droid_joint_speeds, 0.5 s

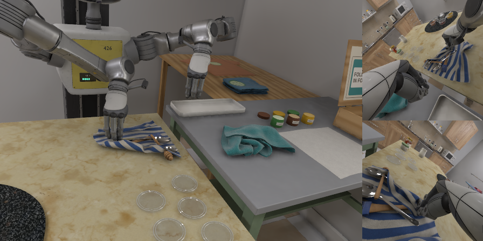R joints 110 39 -104 132 65 -92 145, 557 -42 787, 12 -6 -99, 88 -45 14, 0, tips 18 45 135, 25 53 135, 7 52 135, -11 52 131. L joints 95 88 -74 134 95 -61 36, 530 235 906, -8 5 -100, -82 57 9, 0, tips 18 -47 133, 26 -57 136, 6 -55 134, -11 -55 131. Torso joints 465. Base. Camera 1307 -284 1245, -76 48 -44, 48 87 13

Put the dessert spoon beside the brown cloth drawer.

[0.06, 0.04, 0.01, -0.01, 0.06, 0.03, -0.05, 1.00, -0.006, -0.043, 0.016, 0.006, 0.027, 0.009, 0.001, 0.014, 0.004, 0.000, 0.007, 0.000, 0.00, 0.00, 0.00, 0.00, -0.01, 0.00, 0.00, 1.00, 0.000, 0.000, 0.000, 0.000, 0.000, 0.000, 0.000, 0.000, 0.000, 0.000, 0.000, 0.000, 0.002, 0.000, 0.000, 0.000]
